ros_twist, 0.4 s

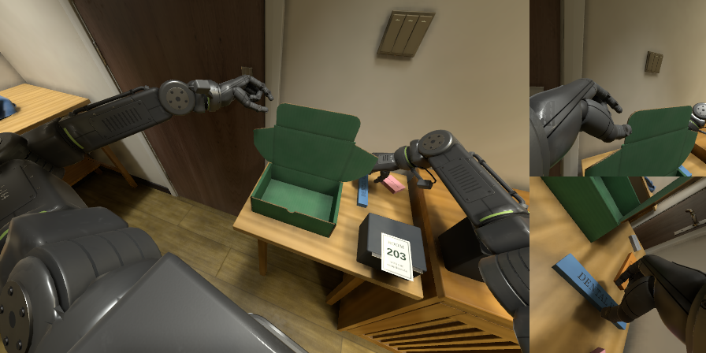R 651 -8 47, 25 6 -97, -21 98 0, 27, tips 13 12 105, 12 66 106, 5 37 63, -8 34 56, -18 33 50. L 503 285 284, 37 -78 -50, -90 -16 -41, 13, tips 13 -21 105, 13 -57 106, 5 -37 63, -8 -34 56, -18 -33 51. Base. Camera 121 45 506, 57 37 -73, 54 -84 0

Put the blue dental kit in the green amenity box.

right_twist: {linear: {x: 0.000, y: 0.000, z: 0.000}, angular: {x: 0.00, y: 0.00, z: 0.00}}
right_gripper: {position: 0.027}
right_thumb: {thumb_x: 0.000, thumb_y: 0.000, thumb_z: 0.000}
right_index: {index_x: 0.000, index_y: 0.000, index_z: 0.000}
right_middle: {middle_x: 0.000, middle_y: 0.000, middle_z: 0.000}
right_ring: {ring_x: 0.000, ring_y: 0.000, ring_z: 0.000}
right_little: {little_x: 0.000, little_y: 0.000, little_z: 0.000}
left_twist: {linear: {x: 0.003, y: -0.002, z: 0.000}, angular: {x: -0.01, y: -0.02, z: -0.01}}
left_gripper: {position: 0.013}
left_thumb: {thumb_x: 0.000, thumb_y: 0.000, thumb_z: 0.000}
left_index: {index_x: 0.000, index_y: 0.000, index_z: 0.000}
left_middle: {middle_x: 0.000, middle_y: 0.000, middle_z: 0.000}
left_ring: {ring_x: 0.000, ring_y: 0.000, ring_z: 0.000}
left_little: {little_x: 0.000, little_y: 0.000, little_z: 0.000}
cmd_vel: {linear: {x: 0.000, y: 0.000}, angular: {z: 0.000}}
